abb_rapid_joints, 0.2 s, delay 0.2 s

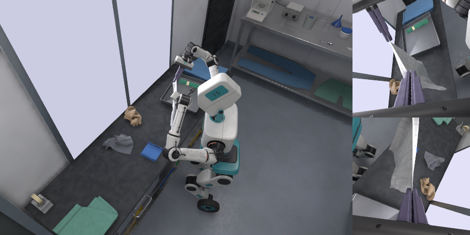R joints 141 62 -89 97 127 -102 -48, 391 -257 421, 31 38 -87, 93 5 35, 2. L joints 115 24 -53 102 112 -87 -19, 341 -47 444, 21 -64 -74, -87 22 -43, 3. Torso joints 252. Base. Camera 231 1050 1639, 6 -62 -78, -98 -17 6
T_ROB_R: MoveAbsJ [141.1,62.3,-89.2,96.5,126.7,-101.5,-48.3], vmax, fine, tool0;
T_ROB_R: g_MoveTo 1.9;
T_ROB_L: MoveAbsJ [114.7,24.0,-53.1,101.6,111.7,-87.2,-18.9], vmax, fine, tool0;
T_ROB_L: g_MoveTo 2.5;
Set_torso [252.3];
Set_base [0.0,0.0,0.0];

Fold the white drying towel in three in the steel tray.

T_ROB_R: MoveAbsJ [141.1,62.3,-89.1,96.5,126.7,-101.6,-48.3], vmax, fine, tool0;
T_ROB_R: g_MoveTo 0.0;
T_ROB_L: MoveAbsJ [114.8,24.1,-53.1,101.7,111.8,-87.4,-18.9], vmax, fine, tool0;
T_ROB_L: g_MoveTo 0.0;
Set_base [-0.5,0.0,0.6];
